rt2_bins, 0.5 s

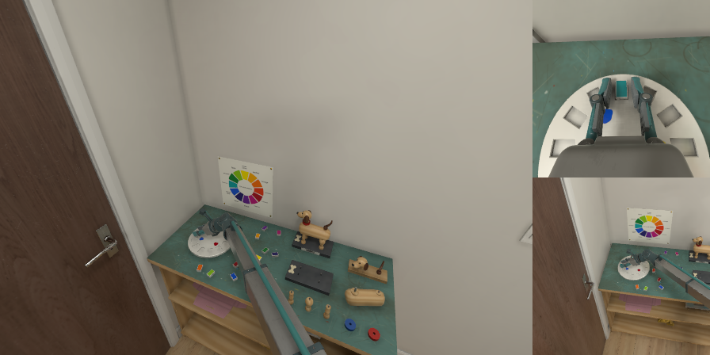R 731 889 34, 0 84 -55, 100 1 0, 31. Base. Camera 38 205 894, 79 34 -51, 39 -92 0

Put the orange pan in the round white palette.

0 111 113 154 131 124 137 172 128 128 128
